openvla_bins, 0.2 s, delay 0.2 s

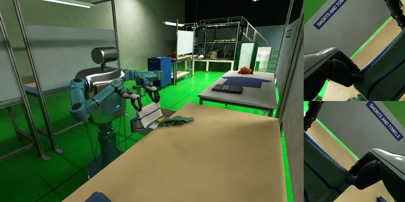R -82 56 1064, 34 93 13, 78 -20 -59, 2, tips 16 32 124, 22 50 126, 6 48 124. L 30 2 1204, 31 95 9, -68 15 72, 2, tips 17 -34 125, 21 -52 126, 6 -51 126. Base. Camera 1435, -3 -94 -34

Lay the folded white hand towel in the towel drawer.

128 128 128 128 128 128 0 128 128 128 128 128 128 128 128 128 128 128 128 128 128 128 0 128 128 128 128 128 128 128 128 128 121 169 128
